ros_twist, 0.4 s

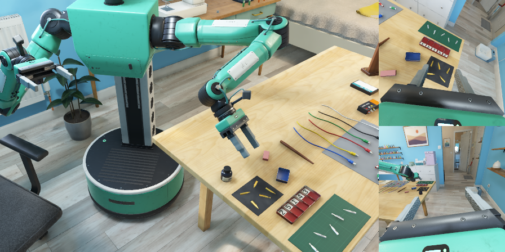R 516 -58 291, 50 86 -7, 86 -49 12, 110. L 569 570 147, 45 64 -62, 88 -45 17, 64. Camera 1338 468 803, -79 -9 -61, -13 99 2

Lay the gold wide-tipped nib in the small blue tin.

right_twist: {linear: {x: 0.000, y: 0.000, z: 0.000}, angular: {x: 0.00, y: 0.00, z: 0.00}}
right_gripper: {position: 0.110}
left_twist: {linear: {x: 0.090, y: 0.049, z: -0.136}, angular: {x: -0.15, y: 0.38, z: 0.54}}
left_gripper: {position: 0.064}
